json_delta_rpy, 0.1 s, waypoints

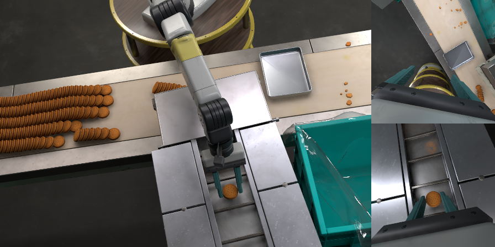R 735 -621 996, 29 -24 -93, -63 -78 0, 45. L 511 79 1188, 0 0 -100, 0 -100 0, 110. Camera 1201 -1091 2358, -44 35 -83, 76 64 -13

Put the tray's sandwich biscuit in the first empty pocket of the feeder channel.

{"right": {"position": {"x": -0.3, "y": 0.0, "z": -15.3}, "rotation": {"roll": 0.0, "pitch": -0.1, "yaw": 0.0}, "grip": 0.39}, "left": {"position": {"x": 0.0, "y": 0.1, "z": 0.0}, "rotation": {"roll": -0.1, "pitch": -0.1, "yaw": 0.0}}}
